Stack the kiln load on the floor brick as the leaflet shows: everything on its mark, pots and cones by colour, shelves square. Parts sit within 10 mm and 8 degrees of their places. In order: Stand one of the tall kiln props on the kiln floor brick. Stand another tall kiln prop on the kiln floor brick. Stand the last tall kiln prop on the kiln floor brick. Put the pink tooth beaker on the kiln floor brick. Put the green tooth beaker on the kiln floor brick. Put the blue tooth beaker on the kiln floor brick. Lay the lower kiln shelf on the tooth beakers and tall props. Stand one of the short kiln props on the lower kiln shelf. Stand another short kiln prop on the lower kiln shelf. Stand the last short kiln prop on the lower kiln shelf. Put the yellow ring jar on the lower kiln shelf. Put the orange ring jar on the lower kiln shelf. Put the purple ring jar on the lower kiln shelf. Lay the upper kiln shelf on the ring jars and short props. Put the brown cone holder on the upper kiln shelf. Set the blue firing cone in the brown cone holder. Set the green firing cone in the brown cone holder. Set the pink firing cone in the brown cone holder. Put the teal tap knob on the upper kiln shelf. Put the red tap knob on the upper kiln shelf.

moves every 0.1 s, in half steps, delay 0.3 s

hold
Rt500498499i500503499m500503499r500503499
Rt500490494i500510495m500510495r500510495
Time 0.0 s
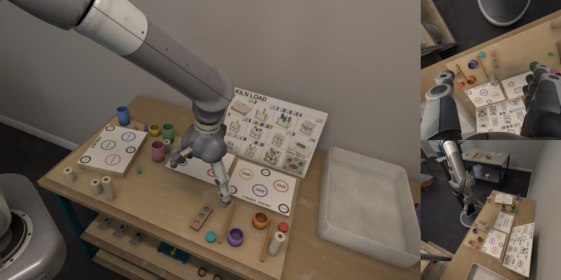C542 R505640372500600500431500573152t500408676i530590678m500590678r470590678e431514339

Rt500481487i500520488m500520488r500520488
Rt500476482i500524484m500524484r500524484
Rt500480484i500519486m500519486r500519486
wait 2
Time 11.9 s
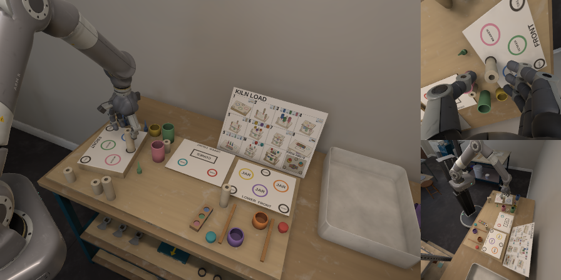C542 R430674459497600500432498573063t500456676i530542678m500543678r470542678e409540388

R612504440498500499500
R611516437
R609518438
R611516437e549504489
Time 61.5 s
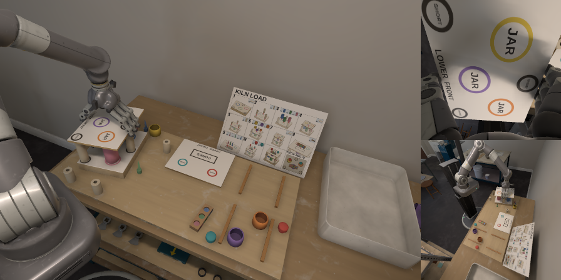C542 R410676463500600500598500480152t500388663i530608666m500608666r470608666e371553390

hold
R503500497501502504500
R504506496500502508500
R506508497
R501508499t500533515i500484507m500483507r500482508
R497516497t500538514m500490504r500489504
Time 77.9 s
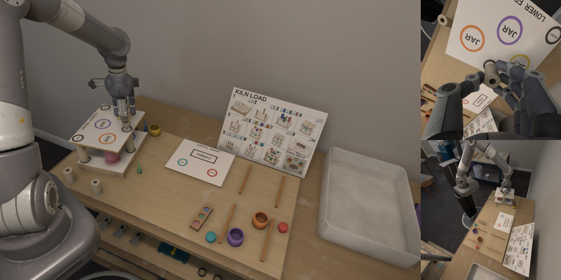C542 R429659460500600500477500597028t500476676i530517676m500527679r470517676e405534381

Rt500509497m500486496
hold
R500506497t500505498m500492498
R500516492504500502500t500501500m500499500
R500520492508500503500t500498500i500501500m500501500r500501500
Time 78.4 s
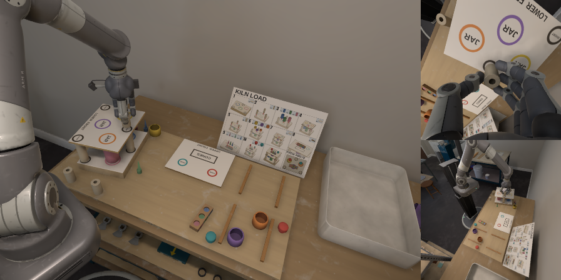C542 R429660460500600500477500597028t500475676i530517676m500527679r470517676e405535381

R500514494t500497500i500503500m500502500r500503500
R500506497t500496500i500505500m500503499r500505500
Rt500493500i500510501m500506499r500509501
Rt500486499i500517501m500513499r500517501
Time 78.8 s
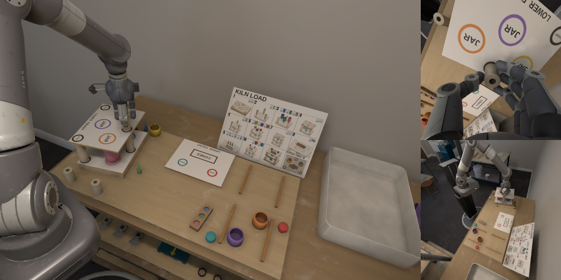C542 R429663459499600503477496597030t500474676i530517676m500528679r470517676e406534381

Rt500488500i500516502m500509500r500515502
Ri500511501m500504500r500511501
hold
R500490500t500494500i500507500m500504500r500507500
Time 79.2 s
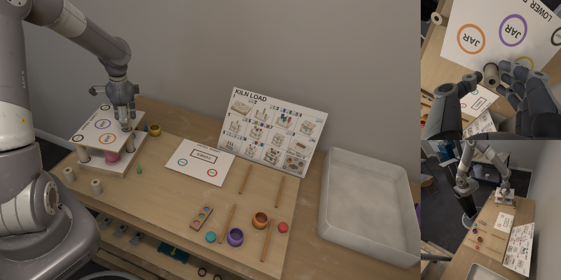C542 R429664458498600504477496597044t500467676i530527677m500535678r470527677e406534381

R500468500r500506500
R497440494500496500500e495482466
R493416481500492500500
R483424456499480499500
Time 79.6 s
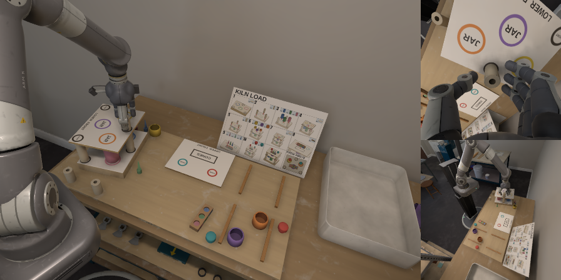C542 R429663459498600504477496597057t500459676i530539678m500539678r470538678e406534380

R468466420496460498500
R457510397496446498500
R452534389497444497500
R452544389497444497500
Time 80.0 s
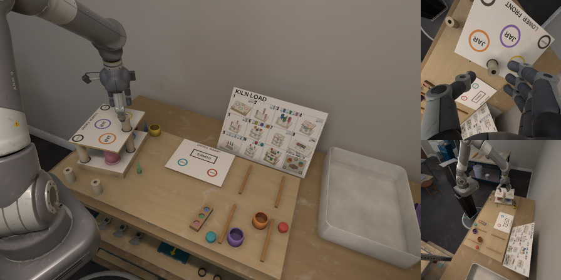C542 R427648454498600504469495595064t500455676i530543678m500543678r470542678e407528369

R453548390496444498500
R458558399496448498500
R462576414497456500500
R472596436497468500500
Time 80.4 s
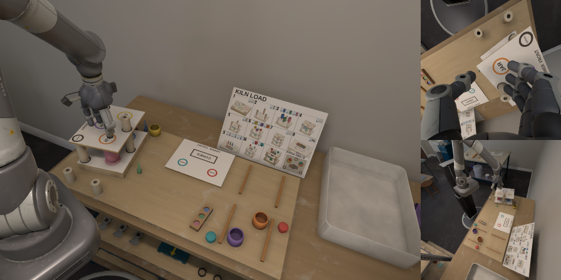C542 R417653430499600502433498575065t500455676i530543678m500543678r470543678e410522352

R485612464499482499500
R495608486500492500500e465534602
R499588496
R500562497
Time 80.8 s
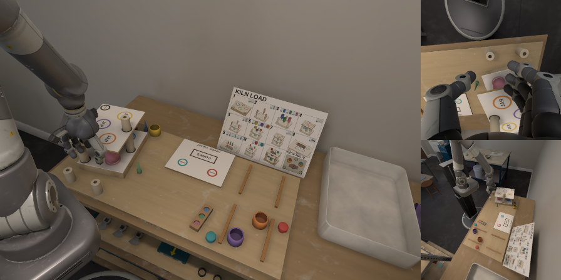C542 R409670411500600500412500548065t500455676i530543678m500543678r470543678e409522351

R500536500
R500516503
hold
R500500500
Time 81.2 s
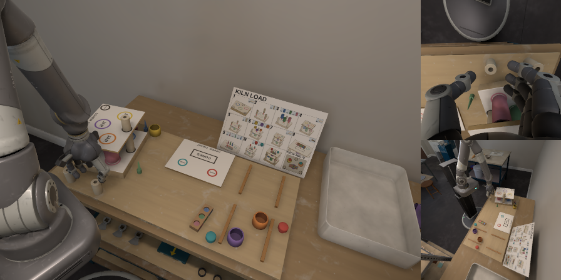C542 R408690409500600500411500545065t500455676i530543678m500543678r470543678e403529371

hold
hold
R501526501t500508500i500493500m500492500r500493500
R501550501t500512500i500488500m500488500r500488500
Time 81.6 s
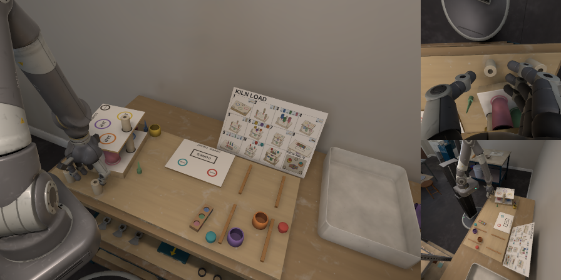C542 R408692410500600500411500545065t500455676i530543678m500543678r470543678e404531374

R500554503t500512500i500488500m500488500r500488500
R499542501t500513500i500488500m500487500r500488500
R500524497t500513500i500488500m500488500r500488500
Rt500504499i500498500m500498500r500498500
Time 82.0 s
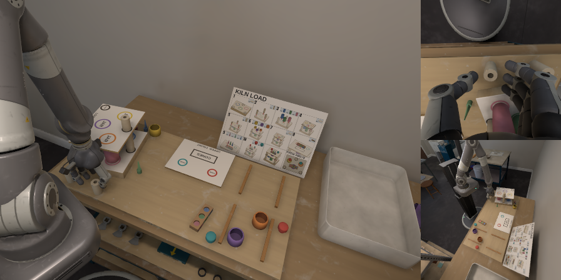C542 R408699410500600500411500545049t500462676i530535678m500535678r470535678e404534380

Rt500512496i500495498m500495498r500495498
Rt500521492i500491497m500489496r500491497
R500496500t500526489i500487496m500484495r500487496
R500476500t500521491m500481494
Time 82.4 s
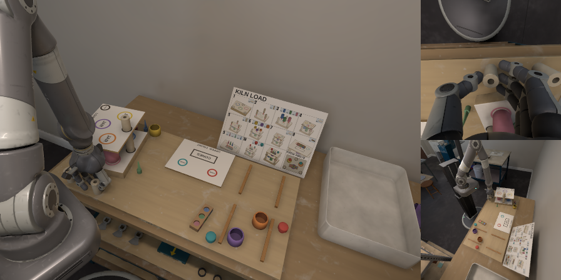C542 R408703410500600500411500545032t500472676i530525678m500527679r470525678e405538386

R500452500t500520492i500492498m500474492r500492498
R500422500t500516494m500471491
R499398501t500515495
R493384510t500512496i500500501m500477494r500500501
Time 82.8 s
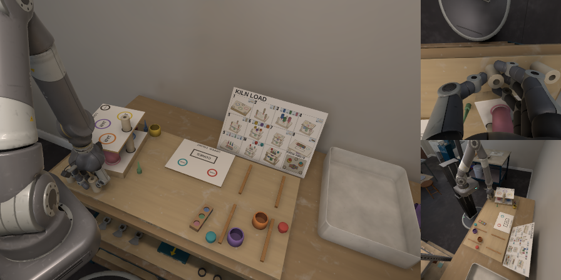C542 R408700410500600500411499545027t500482673i530513674m500532679r470513674e405537384

R485382522t500510497i500502501m500478494r500503501
R474392545t500507498i500504502m500480495r500504502
R460404563t500504499i500505502m500482495r500505502
R446424582t500502499i500506502m500484496r500505502
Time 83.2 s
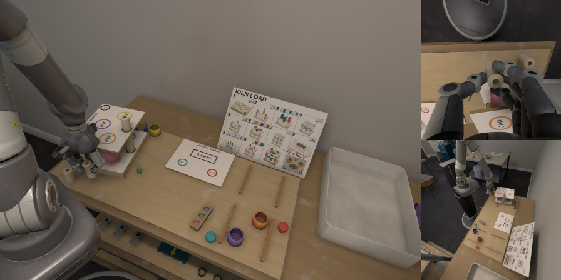C542 R406674412499600501411499545027t500481674i530511674m500532680r470511674e406523356

R439444592t500501500i500505502m500486497r500505502
R439466592t500502500i500504501m500488497r500504501e459518553
R444486581t500504499m500486496e459522556
R462510553500500500500m500488496
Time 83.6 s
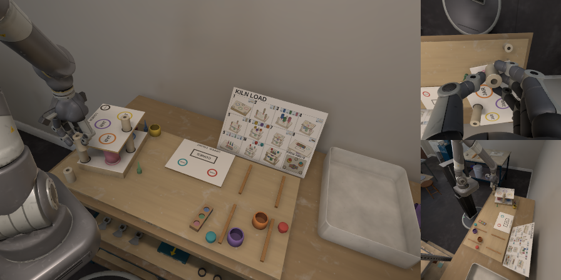C542 R395657429500600500411500545029t500477676i530517676m500528679r470516676e405523354

R484526527m500489497
R496524510m500488496
R500514500t500508498i500499500r500499500
R500506497t500508497m500487496
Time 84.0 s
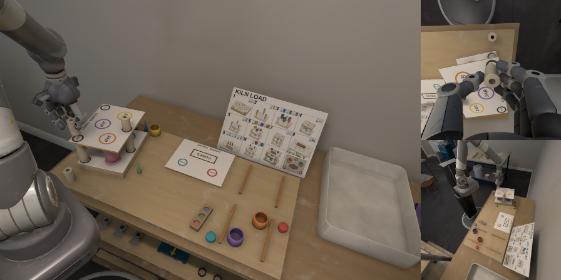C542 R387657441500600499411501545029t500475676i530519677m500527679r470519677e398526363

Rt500509497
hold
Ri500499500
R501502499t500506499m500490498
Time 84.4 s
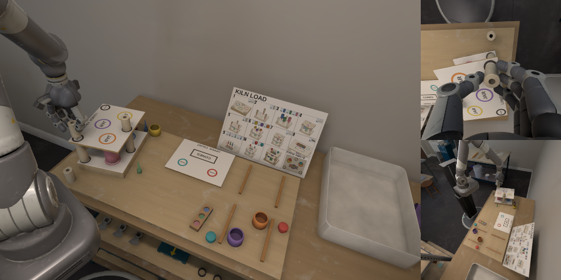C542 R387660442500600500411500545028t500475676i530518677m500527679r470518677e397528366

R503510497503500503500t500502499i500500499m500497499
R504518496504500504500t500499500i500501500m500501500r500501500
R504516496t500498500i500503500m500502500r500503500
R501510499t500497500i500505501m500503500r500504500
R499504499t500496499i500506500m500504499r500505500
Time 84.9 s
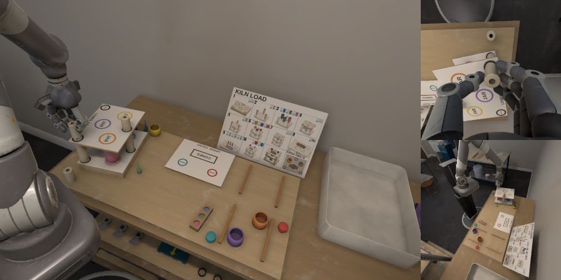C542 R387661441499600501411499545029t500475676i530517677m500527679r470518677e398528366

Rt500488500i500514501m500510499r500514501
Rt500487500i500516501m500510499r500516501
Ri500513501m500506500r500514501
hold
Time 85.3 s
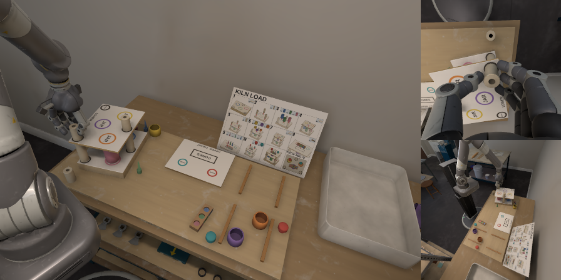C542 R387664441498600502411498545035t500472676i530522677m500531679r470521677e398528367

Ri500503500
Rt500498500i500503500r500502500
R500482500t500495500i500506500m500504500r500505500
R500458497i500505500
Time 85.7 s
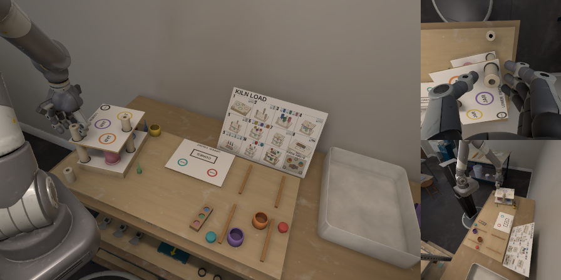C542 R387663441498600502411498545056t500460676i530537678m500539679r470538678e398528367

R491440476501500499500
R477434453504500496500
R465474431506500494500
R459532420504500493500
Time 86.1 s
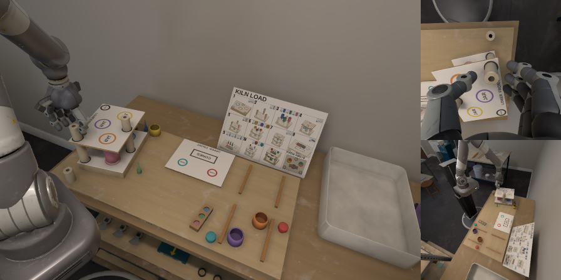C542 R387659441498600502411497545061t500457676i530542678m500542679r470541678e399527364

R467582437503500494500
R481610463503500497500
R491620481e442532567
R496618493500500500500
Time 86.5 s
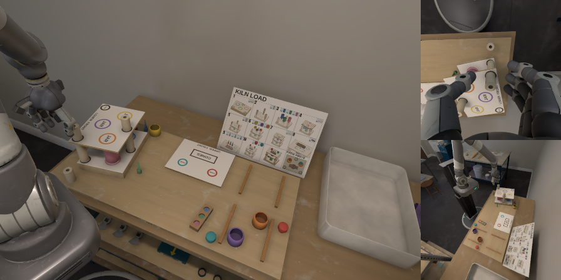C542 R380655427502600506411499545064t500455676i530543678m500543679r470542678e402522351

R500598500
R503574500
R503546500
R500526500
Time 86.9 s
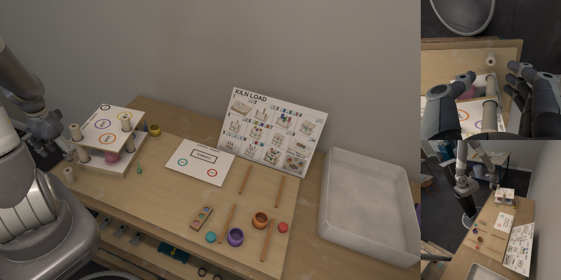C542 R377680422504600507411500545064t500455676i530543678m500543679r470543678e391529364

R500512500
hold
hold
hold
